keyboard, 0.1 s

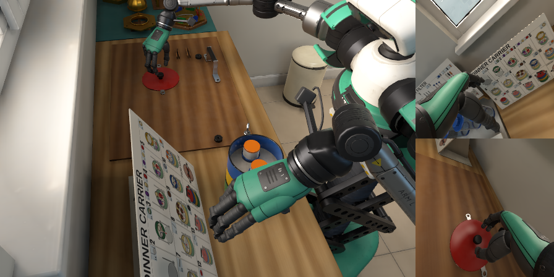R -160 738 1024, 1 100 -1, -57 0 -82, 48, tips 15 16 124, 24 78 126, 6 78 126, -10 40 66, -22 39 60. L 82 487 276, 0 100 0, 98 0 18, 96, tips 15 12 123, 21 -106 124, 4 -106 125, -13 -107 122, -28 -104 102. Base. Camera 802, 2 74 67, 100 -2 0

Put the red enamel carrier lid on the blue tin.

R> a2 f7 x6 thumb 0 5 0 index 0 -5 0 middle 1 -5 0
